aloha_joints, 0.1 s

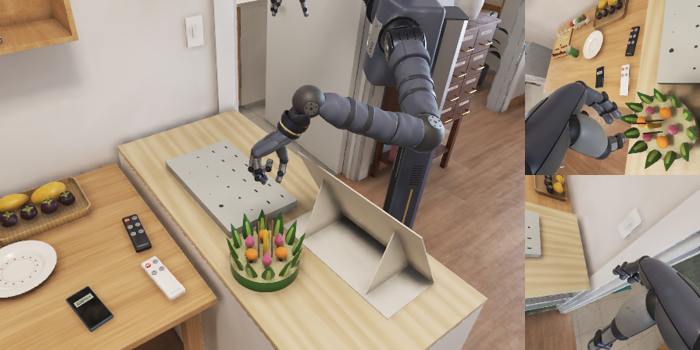R joints 145 56 -113 136 92 -78 78, 402 -181 455, 0 0 -100, 100 0 0, 96, tips 15 -12 123, 21 106 124, 4 106 125, -13 107 122, -28 104 102. L joints -11 72 33 92 71 -81 -21, 432 612 294, -12 21 -97, -98 14 15, 20, tips 15 -29 124, 23 -64 125, 6 -64 125, -10 -40 66, -21 -39 59. Torso joints 821. Base. Camera 412 1485 959, 4 -80 -60, -100 -6 2
[-0.198, 1.258, 0.572, 1.611, 1.248, -1.406, -0.359, 0.21, 0.015, -0.029, 0.124, 0.023, -0.064, 0.125, 0.006, -0.064, 0.125, -0.010, -0.040, 0.066, -0.021, -0.039, 0.059, 2.533, 0.974, -1.964, 2.369, 1.604, -1.356, 1.356, 1.00, 0.015, -0.012, 0.123, 0.021, 0.106, 0.124, 0.004, 0.106, 0.125, -0.013, 0.107, 0.122, -0.028, 0.104, 0.102, 0.821, 0.000, 0.000, 0.000]

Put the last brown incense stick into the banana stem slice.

done
